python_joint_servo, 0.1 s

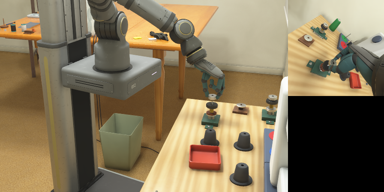R joints 82 44 75 123 92 -27 -126, 486 -85 93, 0 0 -100, 100 -4 0, 11, tips 13 23 105, 13 56 106, 6 37 53. Torso joints 488. Base. Camera 842 -1147 544, -45 80 -38, 87 49 0
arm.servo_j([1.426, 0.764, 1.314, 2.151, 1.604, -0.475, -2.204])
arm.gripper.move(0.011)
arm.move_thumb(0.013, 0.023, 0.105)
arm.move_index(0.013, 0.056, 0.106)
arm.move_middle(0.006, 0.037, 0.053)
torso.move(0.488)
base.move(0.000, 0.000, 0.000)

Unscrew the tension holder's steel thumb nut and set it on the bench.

arm.servo_j([1.375, 0.699, 1.312, 2.144, 1.586, -0.533, -2.010])
arm.gripper.move(0.000)
arm.move_thumb(0.014, 0.038, 0.100)
arm.move_index(0.015, 0.038, 0.100)
arm.move_middle(0.005, 0.037, 0.054)
